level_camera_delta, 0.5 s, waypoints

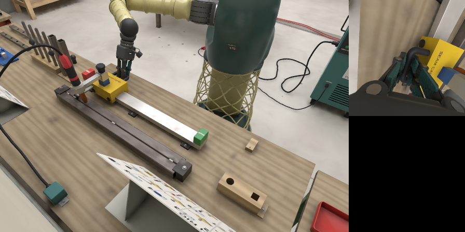R -254 693 979, -21 93 -30, -55 -37 -75, 15. Base. Camera 1611, 1 71 70, 100 -1 0

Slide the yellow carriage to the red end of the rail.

R459504533501503501492 B500500500
